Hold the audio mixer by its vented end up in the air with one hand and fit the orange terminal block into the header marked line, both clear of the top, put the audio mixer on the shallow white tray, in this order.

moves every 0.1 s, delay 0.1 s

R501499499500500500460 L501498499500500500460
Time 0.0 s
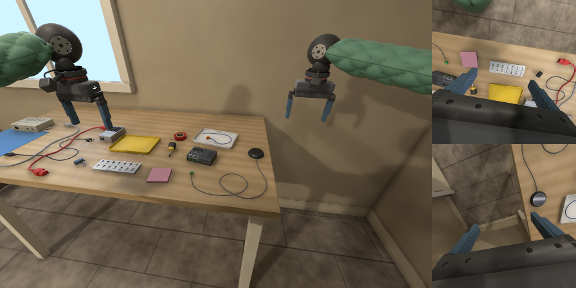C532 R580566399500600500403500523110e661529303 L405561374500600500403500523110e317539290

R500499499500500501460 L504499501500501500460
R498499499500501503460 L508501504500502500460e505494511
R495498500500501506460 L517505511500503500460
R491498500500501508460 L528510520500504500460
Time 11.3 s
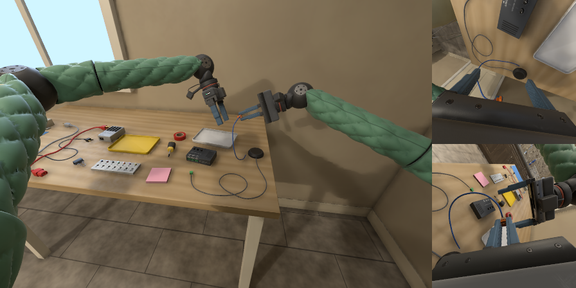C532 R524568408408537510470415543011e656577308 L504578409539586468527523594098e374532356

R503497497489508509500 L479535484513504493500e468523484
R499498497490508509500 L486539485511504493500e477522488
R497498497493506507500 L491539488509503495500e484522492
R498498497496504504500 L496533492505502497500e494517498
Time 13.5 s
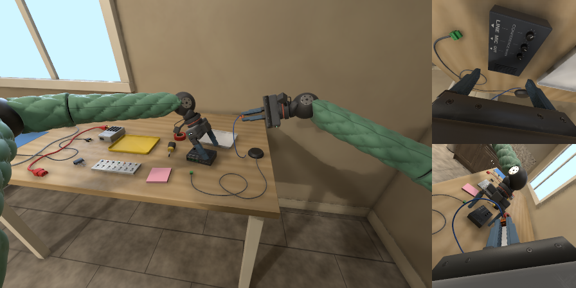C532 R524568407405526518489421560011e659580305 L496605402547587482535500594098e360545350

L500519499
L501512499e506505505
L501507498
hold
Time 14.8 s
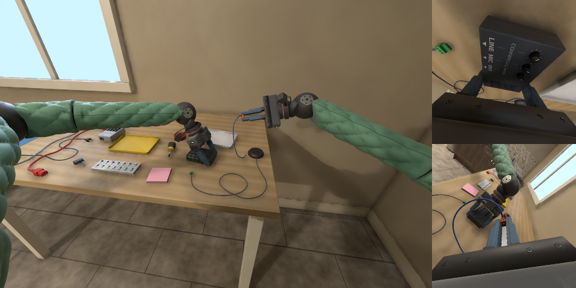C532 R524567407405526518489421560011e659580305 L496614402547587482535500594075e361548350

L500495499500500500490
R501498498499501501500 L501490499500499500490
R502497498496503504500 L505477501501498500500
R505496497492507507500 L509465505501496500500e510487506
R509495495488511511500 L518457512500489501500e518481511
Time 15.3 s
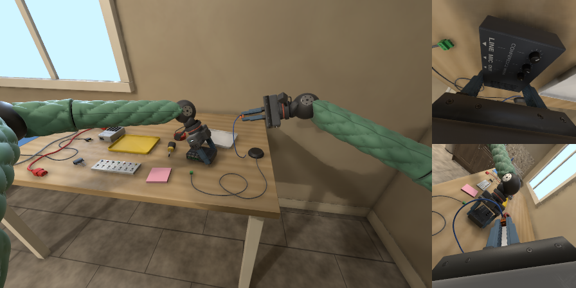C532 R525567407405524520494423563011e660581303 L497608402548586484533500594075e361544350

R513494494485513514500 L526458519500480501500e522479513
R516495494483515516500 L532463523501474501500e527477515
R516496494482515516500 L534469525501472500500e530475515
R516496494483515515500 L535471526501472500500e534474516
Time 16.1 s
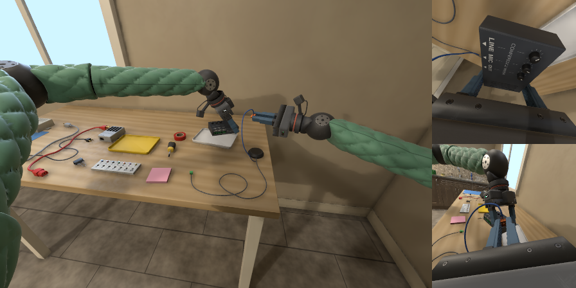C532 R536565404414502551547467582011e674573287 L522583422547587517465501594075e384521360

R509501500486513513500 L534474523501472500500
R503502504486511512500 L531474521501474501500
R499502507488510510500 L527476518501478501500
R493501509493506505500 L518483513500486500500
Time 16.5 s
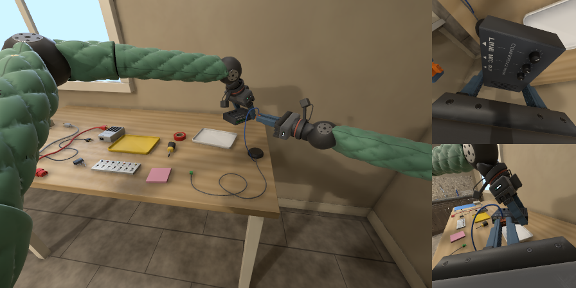C532 R539566405424499564564494576011e675559287 L536573432536587534432500574075e402509363

R489500510497503502500 L509489507500494500500
R489500508 L502495502
R494498503
L499498498500500500500
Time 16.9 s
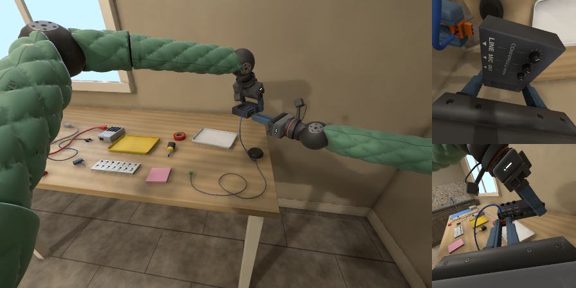C532 R536567409427499568568500573011e672556290 L540570435533587537426500567075e406507363

L500497498
hold
hold
hold
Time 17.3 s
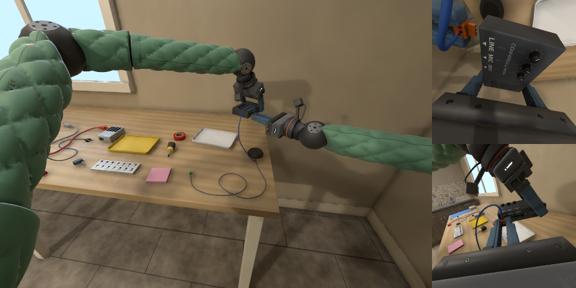C532 R536567409426499568568500574011e672556291 L540569435533587537426499567075e406507363

hold
L498498499
R497498499 L497498499e505503503
L496498499e505503503
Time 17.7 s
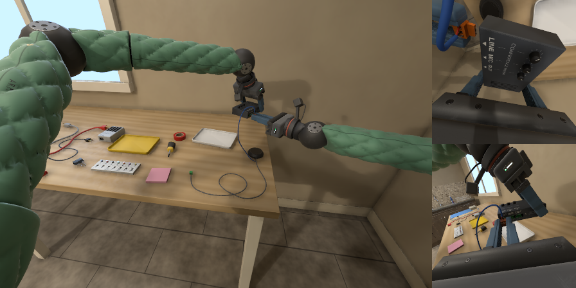C532 R536567409426499568568500574011e672556291 L540570435533587537426500567075e406507363

R497498499 Le505504503
hold
hold
hold
R497498500501499501500
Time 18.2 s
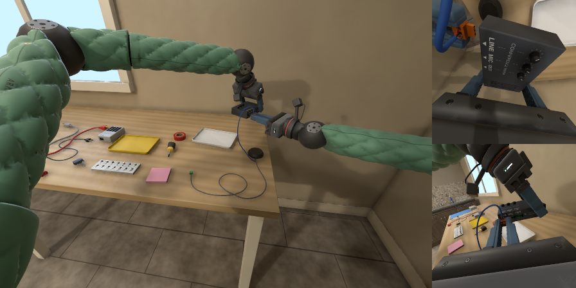C532 R535567409426499568568500574011e672555291 L539570435533587537426500567075e406507363

R496498502502499502500
R496499503
R497498502
R497498501
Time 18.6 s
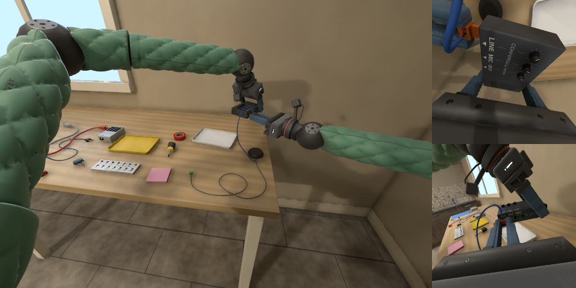C532 R534567410426497567567500574011e671560292 L539570435533587537426499567075e406507363

R496498501 L499497498500499500500
R496498501 L500497498
R497498502 L501498497499498500500
R496499503 L501498497499497499500
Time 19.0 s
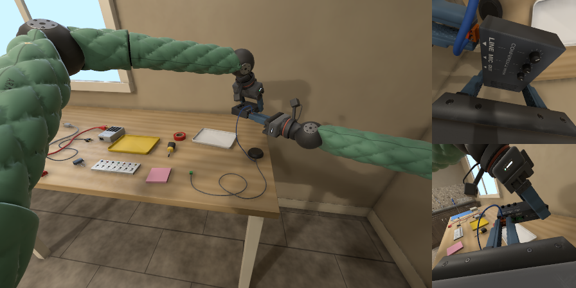C532 R533567411426497567567500574011e671560293 L539569435533587538426499567075e406507363

R495499504 L502498496499497499500
R494498505 L502498495498496499500
R493498505 L503497494498496499500
R493498505
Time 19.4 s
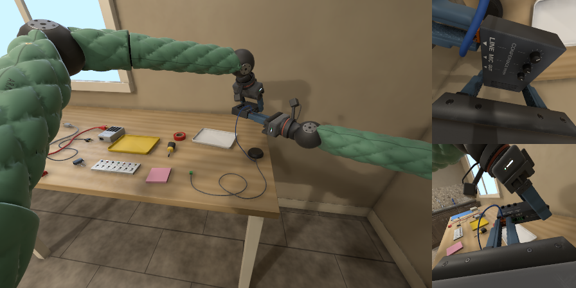C532 R533567412426497567567500574011e670561294 L540570435533587537425500566075e406507363

R494498504 L503498493499496499500
hold
L503498494499497499500
R496498503 L501498495499498500500
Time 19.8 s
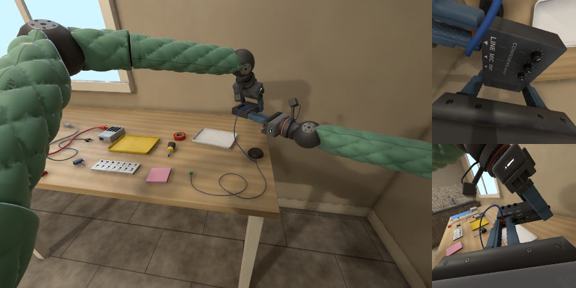C532 R533567412426497567567500574011e670561294 L540570435533586538425500566075e406507363

R496498501 L500498496499499500500
R497498500 L499498497500500500500
R498497499 L498497498500501501500
R498498498 L497498499500502501500
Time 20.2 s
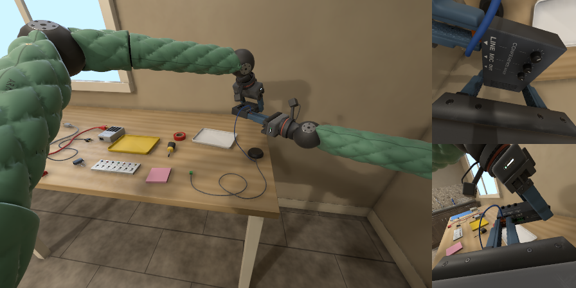C532 R532567412426497567567500574011e670560294 L540570435533586538425500567075e406507363

R499498498
hold
hold
R500498498500500500515
hold
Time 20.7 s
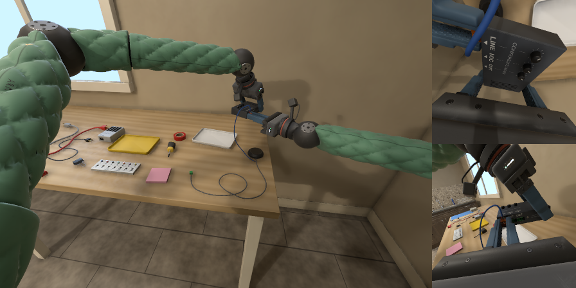C532 R532567412426497567567500574011e670560294 L539570435533587537426500567075e406507363

L498498500
hold
R500498497 L498498499
R502498496 L498499499
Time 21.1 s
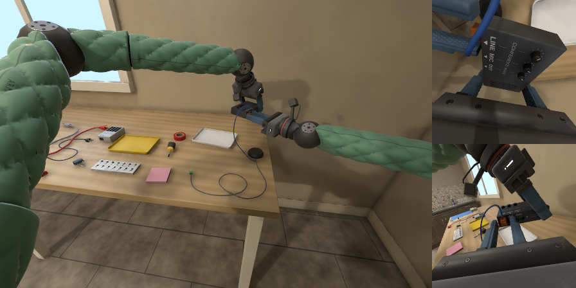C532 R532567411426497567567500574026e670560294 L539570435533587537427499568075e405507363

R509499489 L493504503
R519499480 L486512509500498500500e499511504
R525499476 L477520515500495500500e496513504
R523499477 L469526519500491500500e493516504
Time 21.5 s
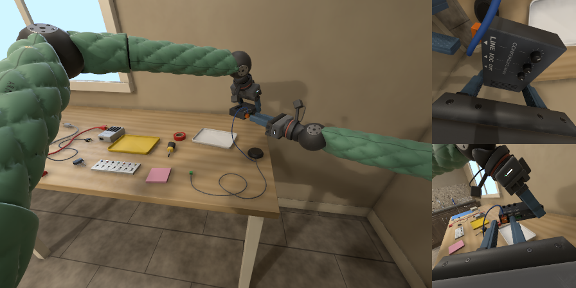C532 R538567406426497567567500574026e676562285 L535574438533587538425499566075e403510363

R517499482 L464530521499488500500e492518504
R511499486 L462532523499486499500e492518504
R508499490 L461532523500486500500e492517503
R505498492 L462532522500486500500e494518504
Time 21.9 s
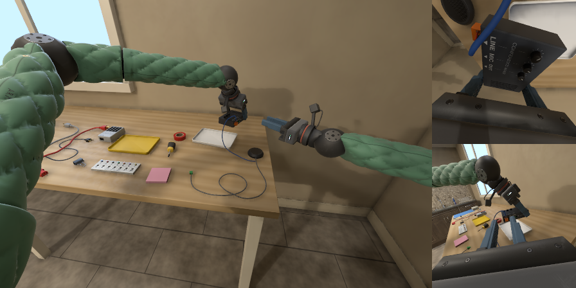C532 R545568399426497567567500574026e680564277 L521587448526587542415500552075e397515363

R504499494 L463532520500487500500e496518504
R503498495 L465532519500487500500e498519505
L470530514500490500500e499518505
R500498498 L480523509e501516505
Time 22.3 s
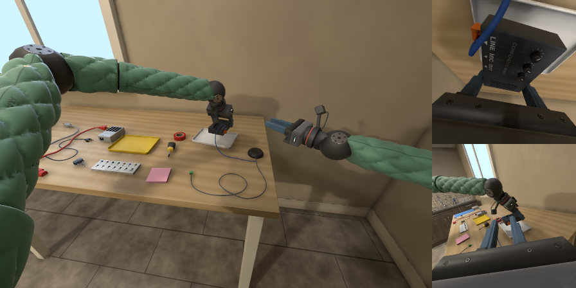C532 R548568397426497567567500574026e681565275 L506602456518587547407501535075e393521363

L488517504e503514505
L496513500e506513506
L499510499e507511506
L500508499e508510506
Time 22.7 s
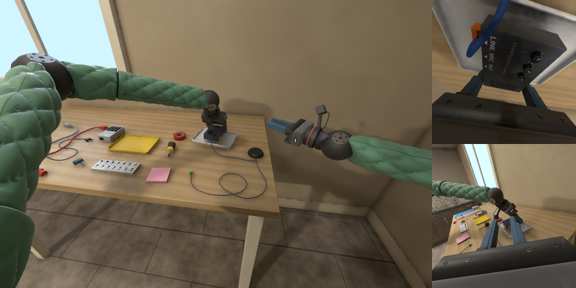C532 R548568397426497567567500574026e681565274 L502610458517587547406501533075e392524364

L499505499e508507505
L499503498e508507505
hold
hold
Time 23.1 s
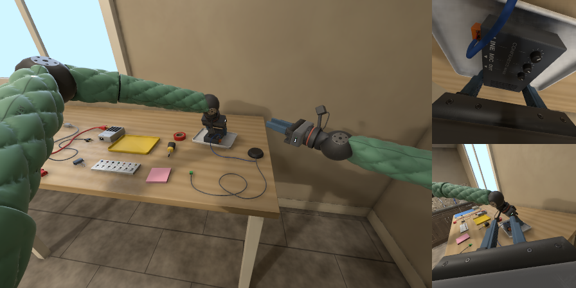C532 R548568397426497567567500574026e681565274 L502613458517587547406500533075e392525364

hold
hold
hold
R500498499 L500498499
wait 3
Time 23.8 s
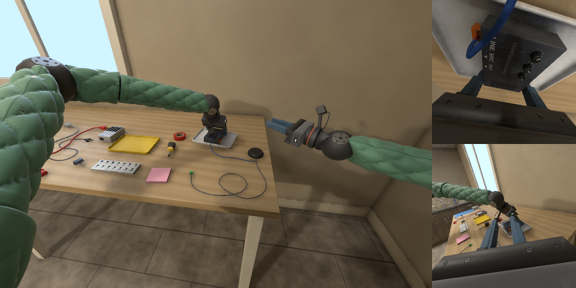C532 R548568397426497567567500574026e681565274 L502613458517587547406500534075e392525365

L500499499500499500516
hold
hold
hold
hold
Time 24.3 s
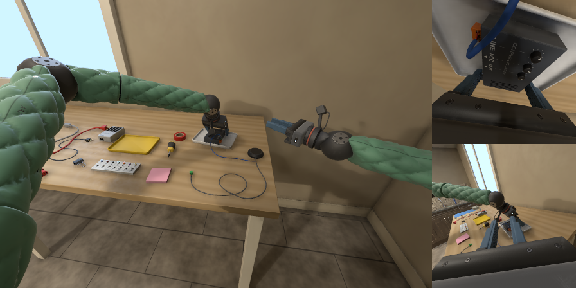C532 R548568397426497567567500574026e681565274 L502613458517587547406500533091e393525365

hold
L499496499
L499490499
L499480499
L499469498
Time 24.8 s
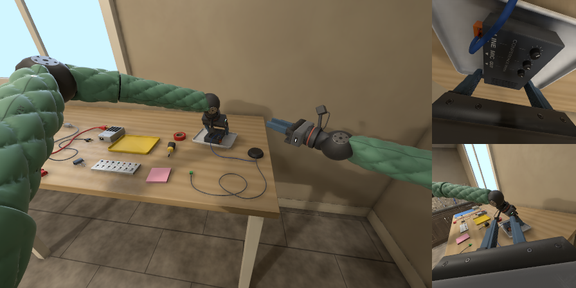C532 R548568397426497567567500574026e681565274 L502609458517587547406500533091e392524364

L499460496e501488497
L498455492e500484495
L497456490e498484494
L497459490e498488495
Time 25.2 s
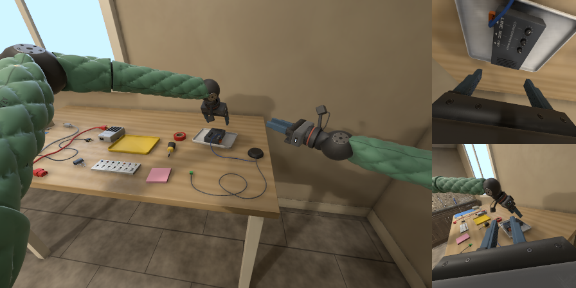C532 R548568397426497567567500574026e681565274 L502592456517587547406500533091e389516361

L498469492e501492498
L498479494e503496500
L499488497e504500502
Le505503503
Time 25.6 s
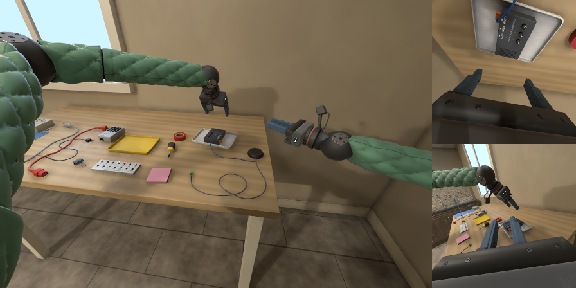C532 R548568397426497567567500574026e681565275 L501583454517587547406500533091e388512359

hold
hold
L499498498
hold
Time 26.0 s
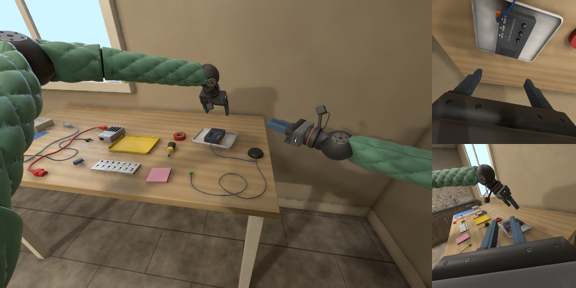C532 R548568397426497567567500574026e681565274 L501583454517587547406500533091e388512358

hold
hold
hold
hold
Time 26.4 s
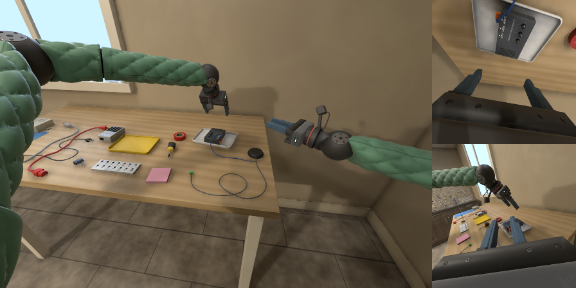C532 R548568397426497567567500574026e681565274 L501583454517587547406500533091e388512358

hold
hold
hold
hold
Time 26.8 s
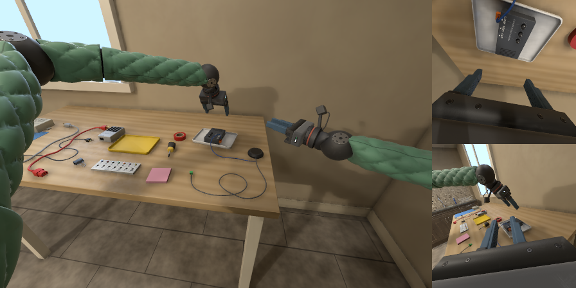C532 R548568397426497567567500574026e681565274 L501583454517587547406500533091e388512358

done
